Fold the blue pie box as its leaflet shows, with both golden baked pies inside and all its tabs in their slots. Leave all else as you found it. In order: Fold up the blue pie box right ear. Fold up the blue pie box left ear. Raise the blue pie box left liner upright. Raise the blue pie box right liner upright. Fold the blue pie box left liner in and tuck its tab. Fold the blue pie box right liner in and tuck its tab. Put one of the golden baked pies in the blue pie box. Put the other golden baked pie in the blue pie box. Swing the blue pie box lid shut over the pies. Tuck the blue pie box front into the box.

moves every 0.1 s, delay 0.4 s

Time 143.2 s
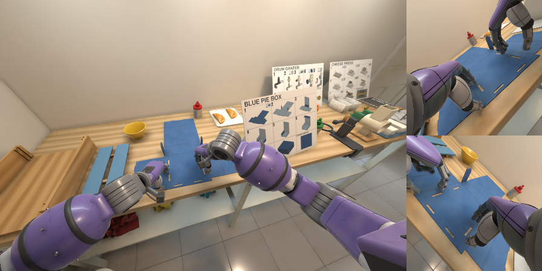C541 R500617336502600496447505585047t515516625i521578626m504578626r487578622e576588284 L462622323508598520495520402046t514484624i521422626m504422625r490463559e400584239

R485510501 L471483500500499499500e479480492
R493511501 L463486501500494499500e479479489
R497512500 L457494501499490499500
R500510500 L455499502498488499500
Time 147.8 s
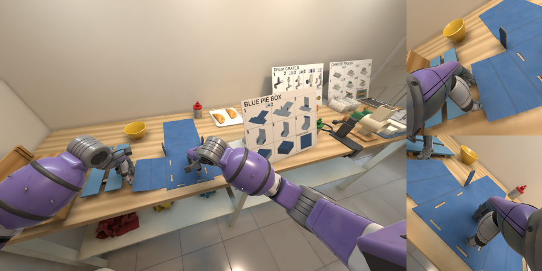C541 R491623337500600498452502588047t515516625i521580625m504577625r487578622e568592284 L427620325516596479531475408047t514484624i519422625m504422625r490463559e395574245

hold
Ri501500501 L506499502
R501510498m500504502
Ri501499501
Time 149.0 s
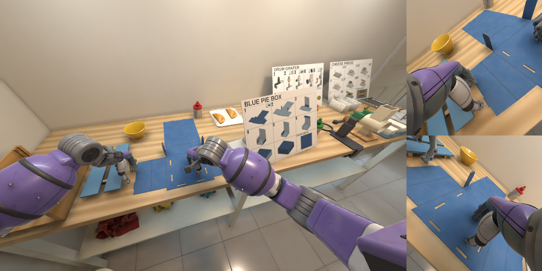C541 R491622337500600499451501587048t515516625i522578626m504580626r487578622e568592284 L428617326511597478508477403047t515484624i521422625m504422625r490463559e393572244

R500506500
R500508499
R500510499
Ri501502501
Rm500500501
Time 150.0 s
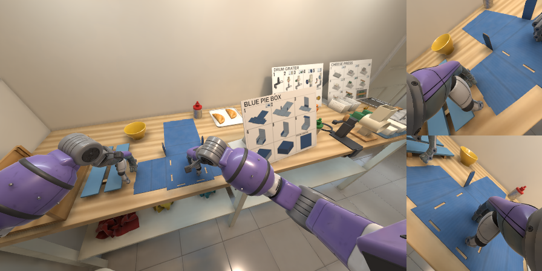C541 R490623338500600500452500587046t515515625i521575625m504577625r487578622e568592284 L428618326511597478508477403047t515484624i521422625m504422625r490463559e393572244

Rm499502501 L496504495516492503500
Ri501506500 L496505495517492503500
R500511498 L498507497516492503500
L499509497515491503500
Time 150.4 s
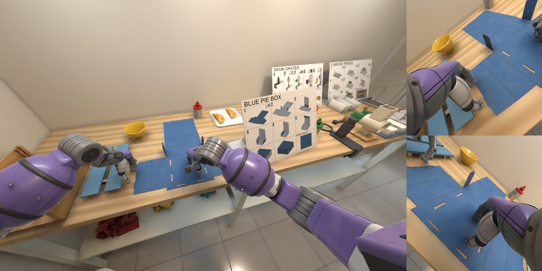C541 R490623338499600500452500587046t515516625i521576625m504577625r487578622e568592284 L428618326511598484510483402047t515484624i521422625m504422625r490463559e392573240

R501511499t500501500i501505501m500502501 L501510498511493502500
Ri500505500 L501509499505495501500
L502506501501495500500
L503504502499493500500
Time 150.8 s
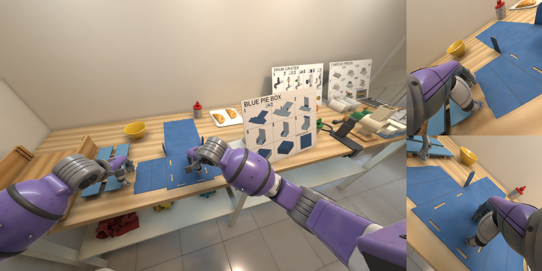C541 R490623338499600500451500587046t515516624i521577625m504577625r487578622e568592284 L426620325507599508522507403047t515484624i521422625m504422625r490463559e391577230

Ri500503501 L503501502499493500500
L504501501500494500500
Ri500502501 L502499502496494498500
L500496504490493496500
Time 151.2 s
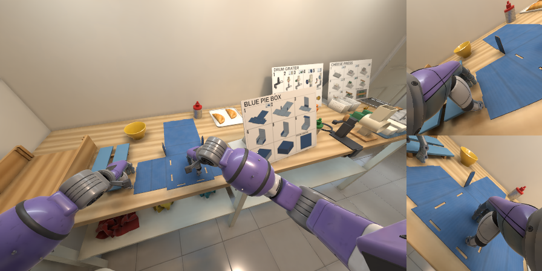C541 R490623338500600500451500587047t515516624i521579625m504577625r487578622e568592284 L427623324504599516530514406047t515484624i521422625m504422625r490463559e394581229

Rm501503501 L500494506485494494500
Ri500502500 L500496506483497492500
Ri500501500 L501498506482500491500
Rt501501499 L502499506482501491500
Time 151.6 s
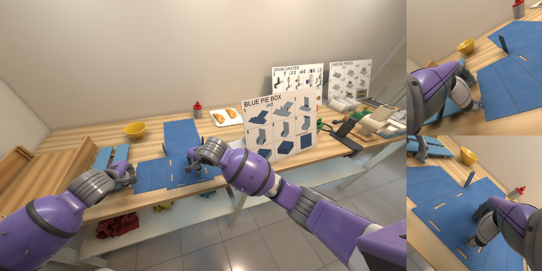C541 R490623338499600500451500587047t515516624i521579625m504577625r487578622e568592284 L427623324504599514539511408045t512483624i521422625m504422625r490463559e395582231

Rt501501500 L502498504487501493500
hold
Ri499501501m500504502 L502500502
Ri499500501 L502500502
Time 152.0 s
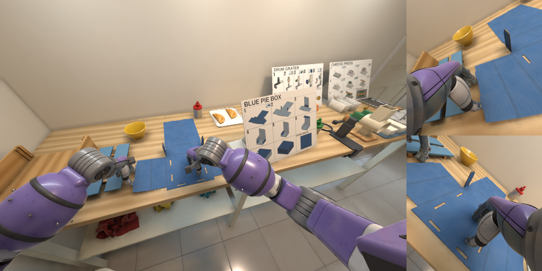C541 R490623338499600500452500587047t515516624i521579625m504577625r487578622e568592284 L427621325513599492543487411046t511483624i521422625m504422625r490463559e398581240

hold
L504500502500503500500
Rt501502500i499500500 L507500502500508500500
L508499502500512500500
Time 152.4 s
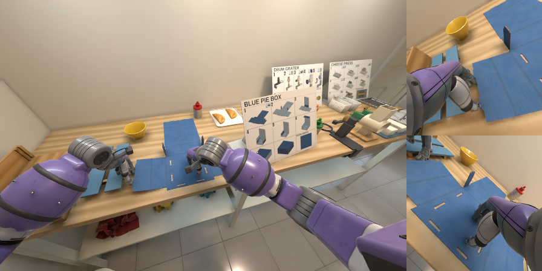C541 R490623338499600500451499587047t515516624i521579626m504577625r487578622e568592284 L428621326519596481541474413046t510483624i521422625m504422625r490463559e399579245

Rm500505501 L509497502501514499500t504502501
Ri500499500m501505501 L509498503501512499500t501501500i502501500
L508500502t501501500i503501500
Rt502502500 Lt501500500
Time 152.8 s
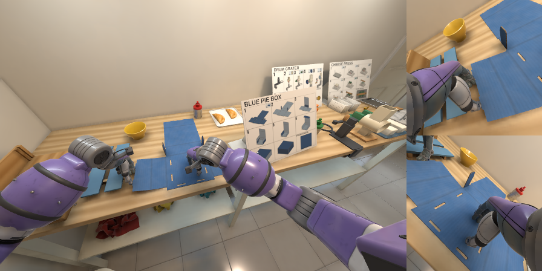C541 R491623338499600500451499587047t514515624i521578626m504577625r487578622e569592284 L428620326516596479534475409046t512483624i519422625m504422625r490463559e399579245

R500511498t502503500
Ri501499500
R500512498
R500514498t503503500
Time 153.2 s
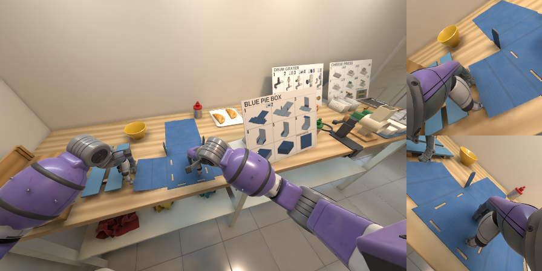C541 R491623338500600500452500588048t514515624i520578625m504578625r487578622e569592284 L429619326514597479526476407047t515484624i518421625m504422625r490463559e398578245

R500515498
R500516498i501498500
hold
Rt503504501m499505502
Ri502499501
Rt503505501
hold
R501517497t504505500 L506497503500504499500
L506493504501508499500e497494503
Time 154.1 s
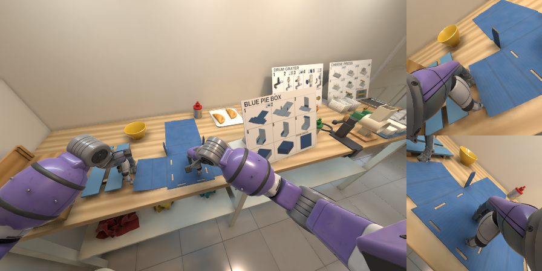C541 R491623339500600500452500588047t514515625i521577625m504577625r487578622e568592284 L429619326514597479526476407047t515484624i518421625m504422625r490463559e398578245

Rt504506499m500506501 L506491504501510499500
Ri501499500 L506490504501510499500
L508489504501509499500
L509489504502508499500
R500517498 L511489504502508499500
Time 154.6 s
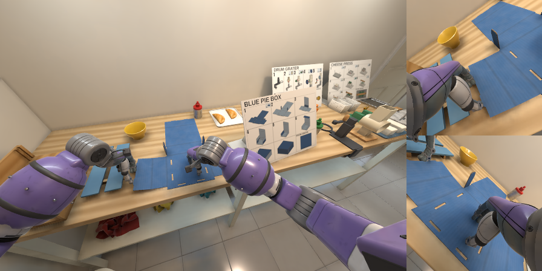C541 R491623339500600500452500588047t514515625i521578626m504578625r487578622e568592284 L429617326513597479521476405047t515484624i518422625m504422625r490463559e397576246

Rt504506500m499505502 L512489504502507498500
L513489504501507498500
L512489504501506499500
Rt505507500 L509492503500505500500
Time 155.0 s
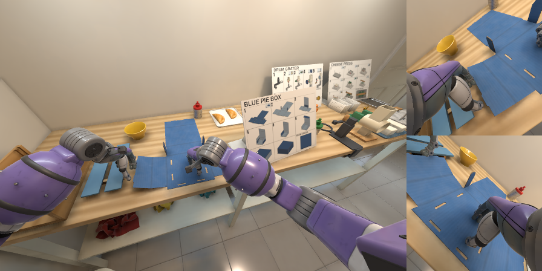C541 R491623339499600500452499588048t514515624i521578625m504578625r487578622e568592284 L430613327510597480512479403046t515484624i518424625m504422625r490463559e396575247

hold
hold
L501501502500501499500
Rt505508500i500498500
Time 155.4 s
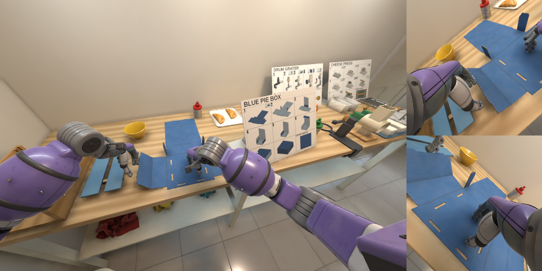C541 R490623339499600500451500587048t515515624i521578625m504578625r487578622e568592284 L433607328509598482505481402046t515484624i520423625m504422625r490463559e396574249

hold
hold
L501502502500501494500
L501503502500502487500
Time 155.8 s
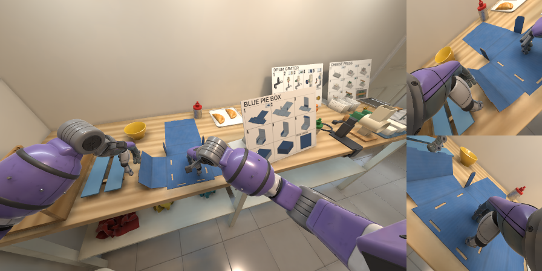C541 R490623339499600500451500587048t515515624i521578625m504578625r487578622e568592284 L434607328509598482504481402047t515484624i520423625m504422625r490463559e396574249

Rt505509500 L502503502500502482500
L505500503501502481500
L508497504502502483500
Rt506509499 L510495505502501485500
